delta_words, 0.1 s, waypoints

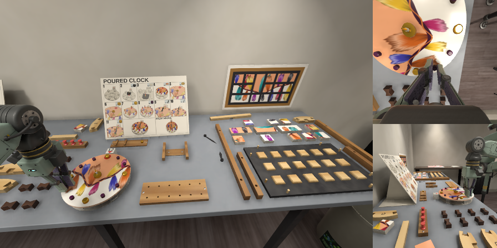R -391 432 299, 0 100 0, 5 0 -100, 9. Base. Camera 1363, 0 55 83, 100 0 0

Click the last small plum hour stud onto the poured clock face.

R down 12 close 8 B500499500
